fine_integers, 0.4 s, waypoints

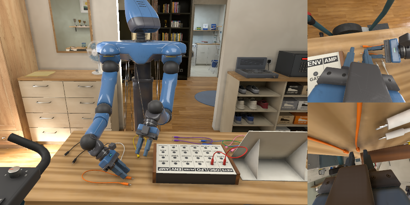R 735 -40 831, 16 75 -64, -98 21 0, 28. L 734 39 943, 62 -28 -74, -36 -93 5, 28. Base. Camera 1498 93 1469, -94 0 -35, 0 100 1
73535,-3974,83088,-14857,18502,6973,2843,73371,3941,94266,27290,-4870,10477,2784,0,0,0

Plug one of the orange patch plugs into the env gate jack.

73767,-3332,81667,-14836,18496,6924,2843,73354,3922,94239,27288,-4873,10477,2784,2,1,1
